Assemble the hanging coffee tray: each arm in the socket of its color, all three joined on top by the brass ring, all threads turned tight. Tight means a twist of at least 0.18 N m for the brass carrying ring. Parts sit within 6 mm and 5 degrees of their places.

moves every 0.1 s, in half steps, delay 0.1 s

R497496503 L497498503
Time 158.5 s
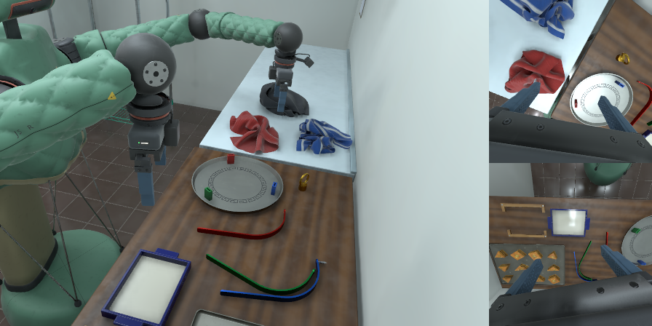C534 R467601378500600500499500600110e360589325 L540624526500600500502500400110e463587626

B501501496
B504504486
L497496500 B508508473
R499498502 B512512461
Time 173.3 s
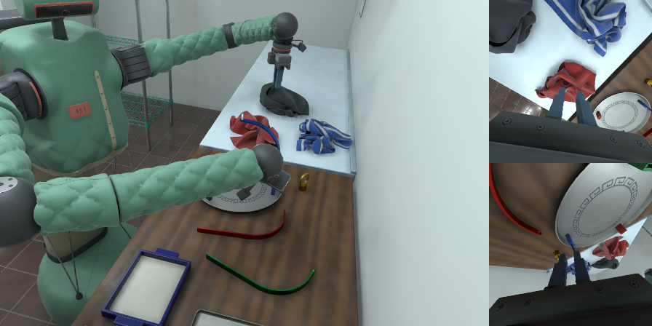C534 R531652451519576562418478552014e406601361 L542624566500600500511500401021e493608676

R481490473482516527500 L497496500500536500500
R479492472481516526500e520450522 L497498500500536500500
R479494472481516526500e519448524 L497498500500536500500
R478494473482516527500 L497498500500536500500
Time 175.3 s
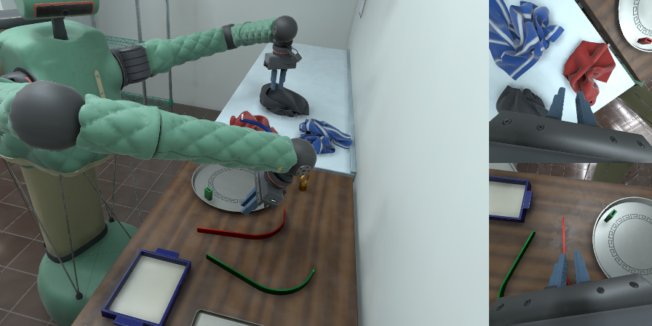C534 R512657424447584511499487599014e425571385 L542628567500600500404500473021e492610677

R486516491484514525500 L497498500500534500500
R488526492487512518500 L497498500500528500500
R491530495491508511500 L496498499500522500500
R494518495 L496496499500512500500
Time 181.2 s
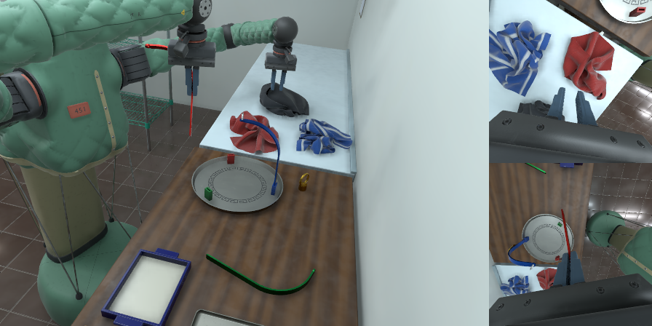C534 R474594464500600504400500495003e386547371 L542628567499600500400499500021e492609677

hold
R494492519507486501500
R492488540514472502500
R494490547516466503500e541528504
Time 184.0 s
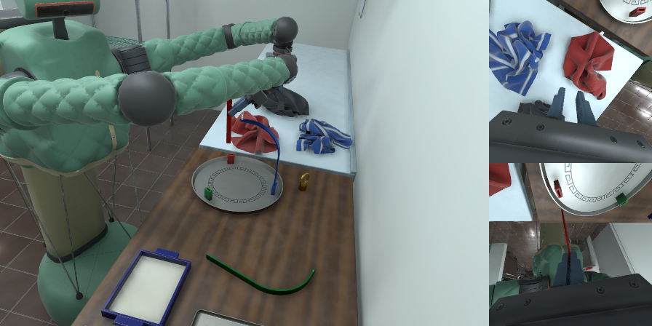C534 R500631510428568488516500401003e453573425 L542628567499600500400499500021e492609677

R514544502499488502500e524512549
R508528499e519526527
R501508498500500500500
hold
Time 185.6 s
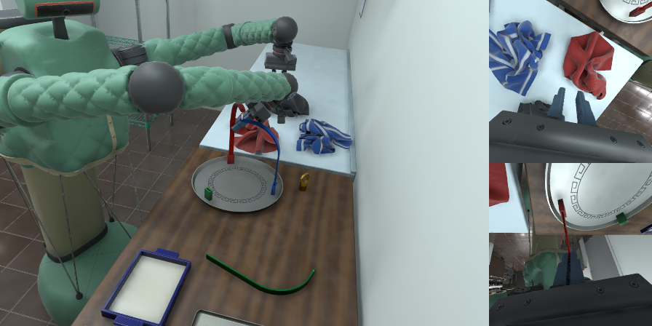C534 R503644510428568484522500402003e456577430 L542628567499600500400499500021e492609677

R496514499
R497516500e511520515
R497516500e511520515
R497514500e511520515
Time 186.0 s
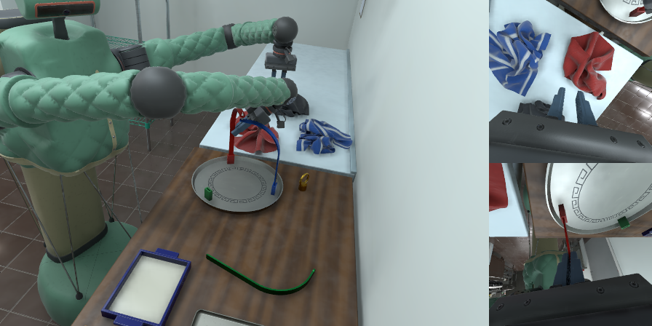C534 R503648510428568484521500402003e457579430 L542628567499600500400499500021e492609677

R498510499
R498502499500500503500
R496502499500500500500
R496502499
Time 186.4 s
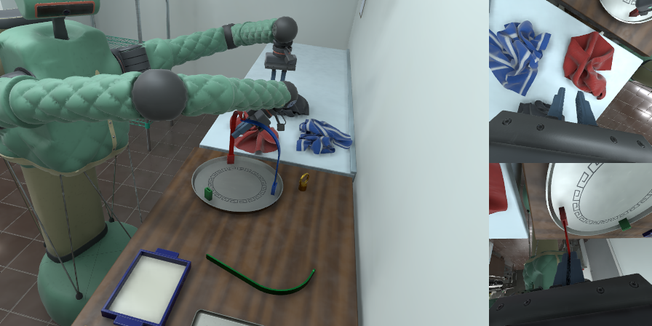C534 R503649510428567484522500402003e457580430 L542628567499600500400499500021e492609677

hold
R496502499500500500511
hold
hold
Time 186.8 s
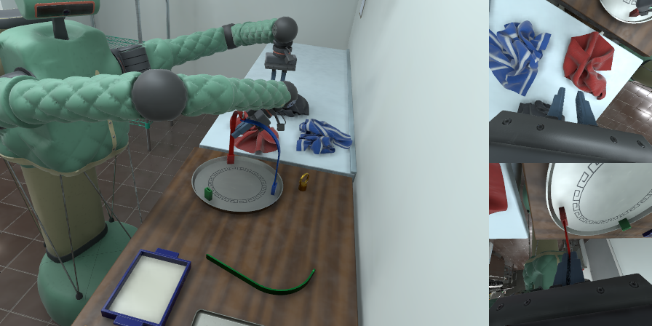C534 R503650510427567484522500402014e457581430 L542628567499600500400499500021e492609677

hold
R500492500
R520476504
R541456511e516496550
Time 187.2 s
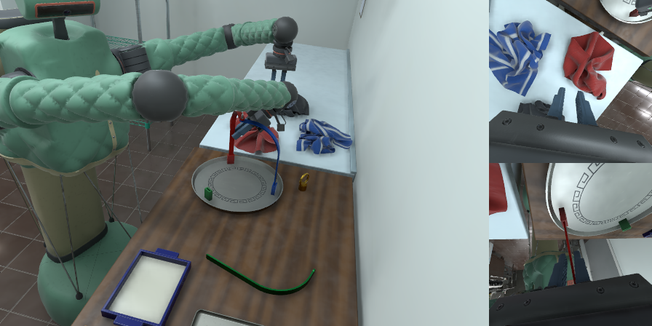C534 R505648511428567484521500402014e458581431 L542628567499600500400499500021e492609677

R540438515500502497500e509472555
R531424516499506492500e500452550
R530420502497514485500e491450529
R539418485495520478500e487454515
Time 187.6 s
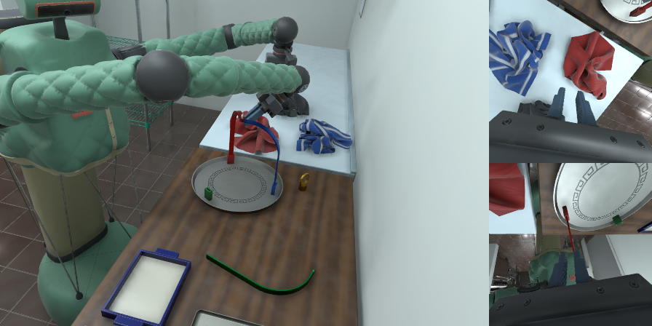C534 R514633513431571487516498401014e456569439 L542628568499600500400499500021e492609677

R554428467495522475500e491470511
R566442453495520478500e497486513
R570456442497518479500e502498510
R567468433497516482500e503504505
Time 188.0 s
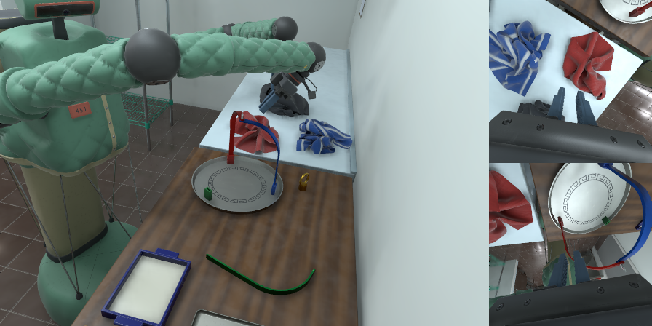C534 R528620504443582495499493400014e452561438 L542628567499600500400499500021e492609676

R556478422497516482500e504508495
R545486413497514482500e500510484
R537496403496514483500e498514475
R529504401496514483500e496514468
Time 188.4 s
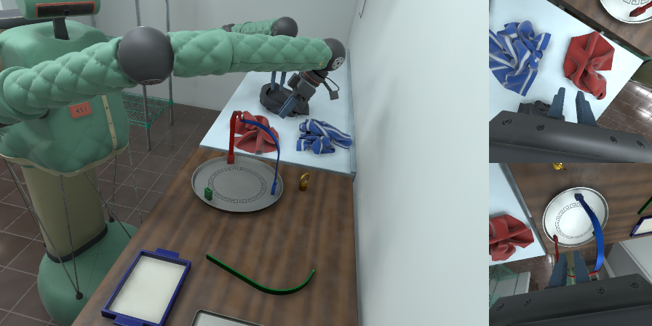C534 R540617485453588499487492401014e450560431 L542628567499600500400499500021e492609677

R518512398497514485500e490514460
R509516400497512485500e488516456
R502520399496512486500e483516449
R494524398496512486500e481516445
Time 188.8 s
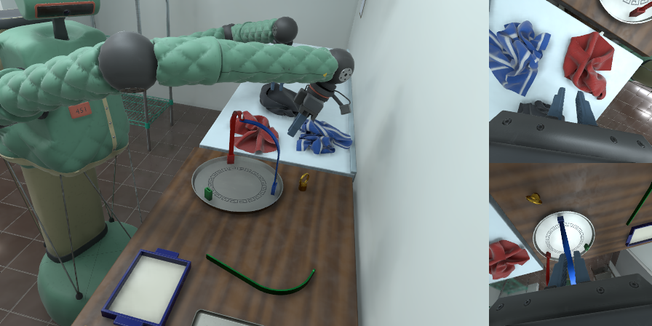C534 R543622462464593501476492403014e443560417 L542628567499600500400499500021e492609677

R488528403498510487500e477518444
R482532404498510487500e474518444
R478534405498510487500e471518444
R472534406499510489500e468518442
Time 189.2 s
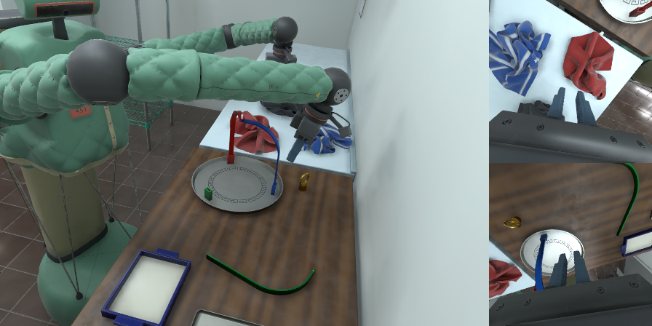C534 R540629441473596502467493406014e434561402 L542628567499600500400499500021e492609677

R470536409499510489500e467520443
R466540411498510487500e464520443
R463542411496510489500e463522445
R460542414498510490500e461524446
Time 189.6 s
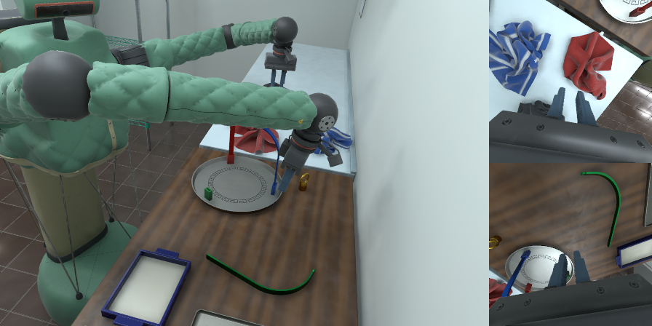C534 R534639421481598502460494409014e422562387 L542628567499600500400499500021e492609677

R458544417499510489500e459526447
R458546420498510487500e459526450
R456548418498510487500e458526451
R454550422498510487500e452526451
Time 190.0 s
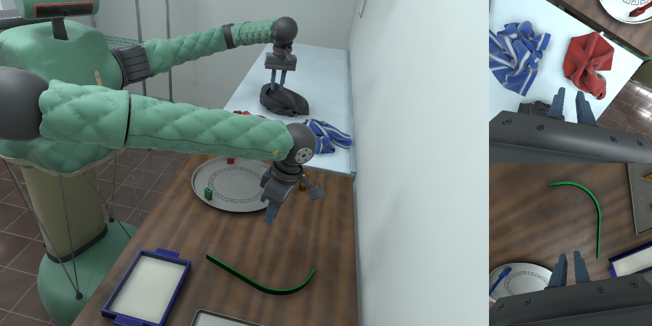C534 R525649403490599502452497412014e409565374 L542628567499600500400499500021e491609677

R452556423496512486500e451530453
R456556431497514485500e455532457
R465552449498510490500e472532468
R475542468e491530482
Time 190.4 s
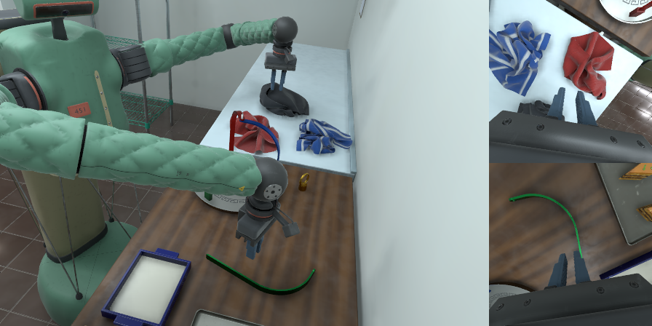C534 R516662388499600500445500417014e397570364 L542628567500600500400500500021e491609677

R488526487e505518497
hold
hold
R496496499501500498500
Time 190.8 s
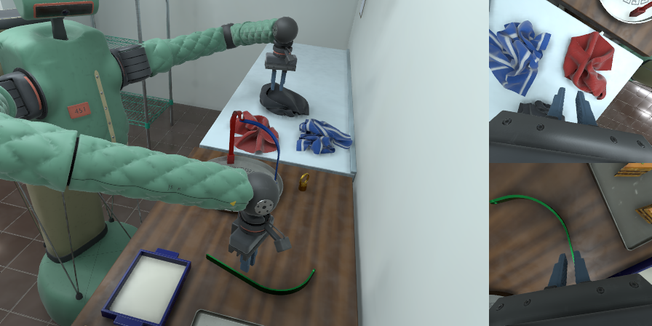C534 R515666386499600500445500417014e396571363 L543628567499600500400499500021e491610677

hold
R497500497
R498520499
R500542497
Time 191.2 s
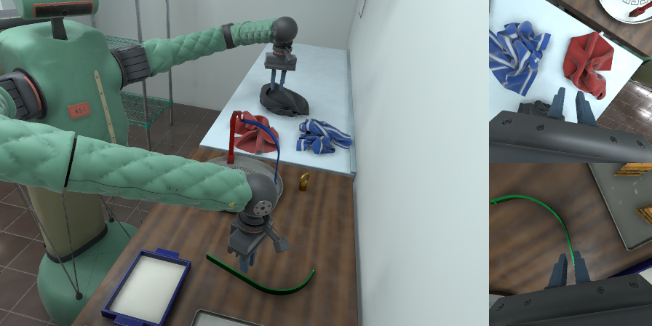C534 R515667386500600501445500417014e396572362 L542628567500600500400500500021e491609677

R497550497e523532501
R496544499e523526504
R497528500
R497516500
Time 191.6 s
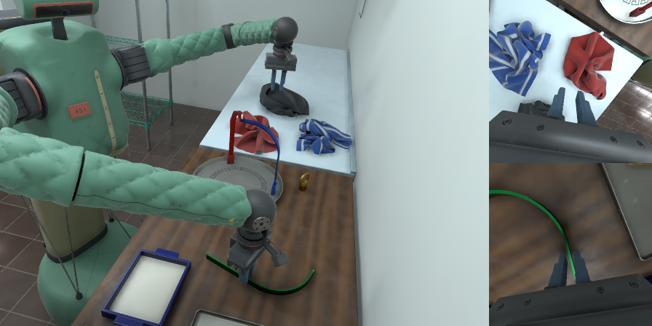C534 R515677386500600501445500417014e398577362 L542628567499600500400499500021e491610677

hold
hold
R497496500500500500486
hold
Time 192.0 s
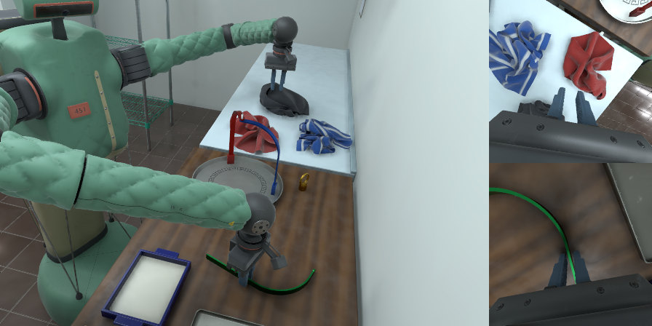C534 R515678386500600501445500417014e398577362 L542628567499600500400499500021e491610677

hold
R497498497
hold
hold
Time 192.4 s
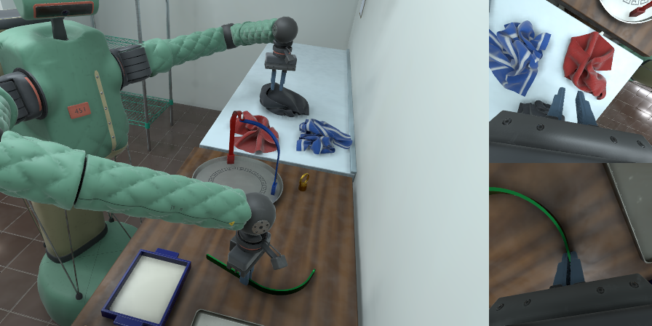C534 R515678386500600500444500417003e398577362 L542628567499600500400499500021e491610677

R497498500
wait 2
R497466500500500497500 L500500484500510500500
R496434502498500496500e496474507 L506504465500522500500
R496412505489502488500e485450511 L512508437501526498500
R495406512481504479500e477440512 L516512416501526498500
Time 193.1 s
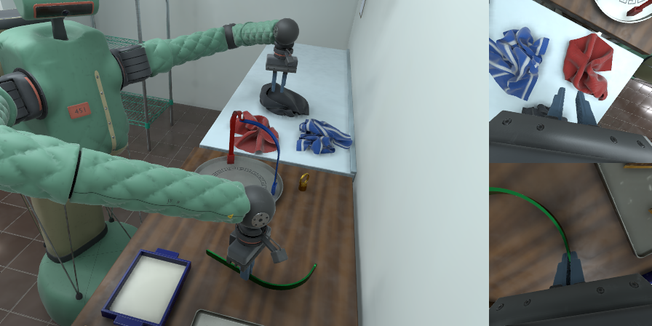C534 R515669386502600499444500417003e394570363 L544629562499600500401499511021e497608672

R492410522478504473500e473436514 L518514408500524500500
R487418534476504472500e472456508 L519516406498522499500
R484426544476504472500e475474502 L519518406498520499500
R479434550478504473500 L519518406500518500500
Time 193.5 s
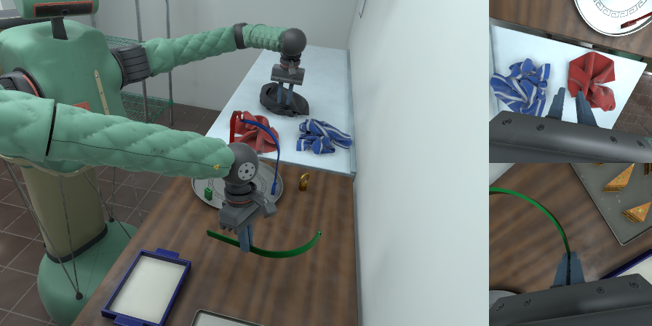C534 R513651392522596481441497419003e385558364 L549634542500600500404500528021e510603657

R477438559476504472500 L520518405500518500500
R473448566476504472500 L519518409498518499500
R469452574476504472500 L519520409498518499500
R468458575478504473500 L518520408498516499500e545492410
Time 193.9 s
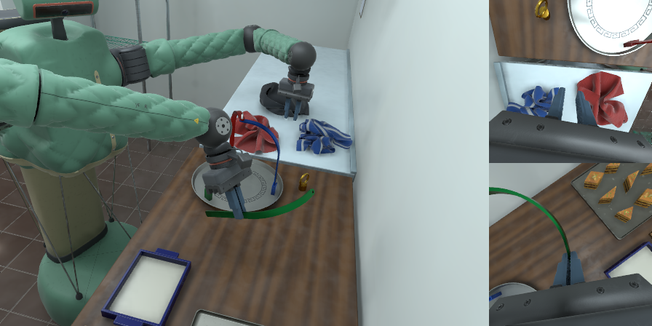C534 R508638405540584464438496422003e381546369 L554639521499600500409499541021e520602639

R465462578478506473500 L518524405498518499500
R465468578476506472500e538458548 L519526406498518499500
R468474578476504472500e549462554 L520530412500518500500
R466476581475504474500 L518534413501520498500
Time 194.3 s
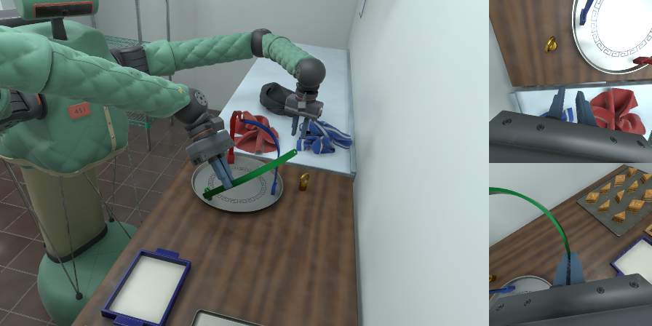C534 R501631423555566448434496425003e386536379 L559645500499600500415499553021e529601620

R465482578477504475500 L517544418500524497500
R467486577476504472500 L515548424498526499500
R469490574476506472500 L510548445498518499500
R470494569476506472500e588486591 L503542471498510499500
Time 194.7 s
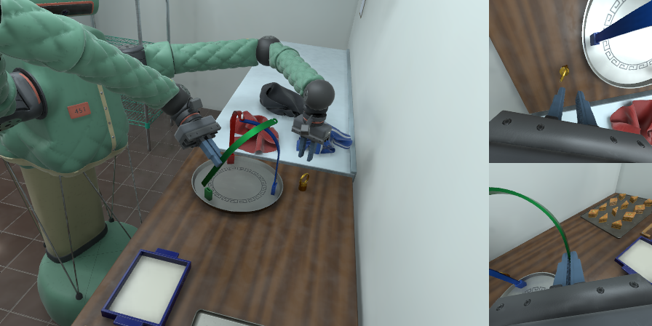C534 R494628440564543437431496428003e400530395 L563655483499600501426499567021e533605605

R473500563476504472500e587480608 L501524490
R475504557476504472500e590494607
R480510546476506472500e590518592
R482520537478506473500e591532587
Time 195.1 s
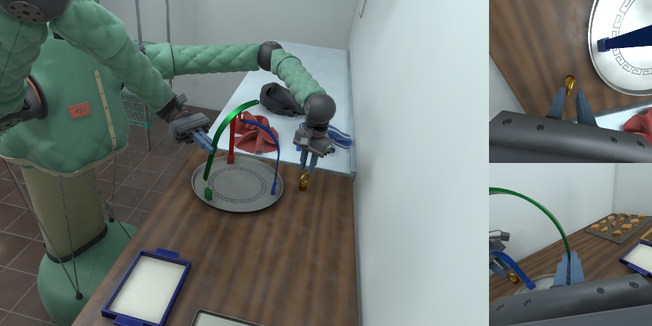C534 R489629454568517429428499430003e418527417 L563660481500600500428500569021e534606604

R488530527484504481500e575524587 L497498497
R493532518491502489500e556512582
R495518509e532508548
Re512506513
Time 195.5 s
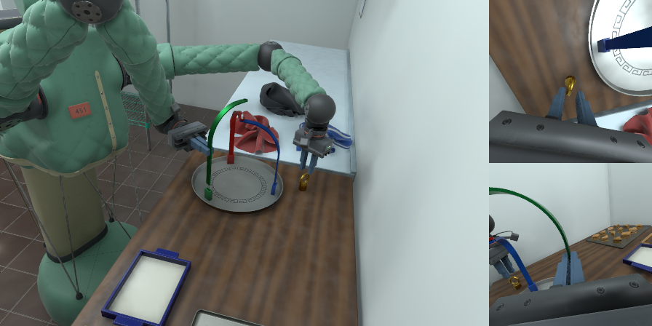C534 R488635459568500427427500432003e430529434 L564660481500600500428500569021e534606604

hold
R497498497
hold
R500500500
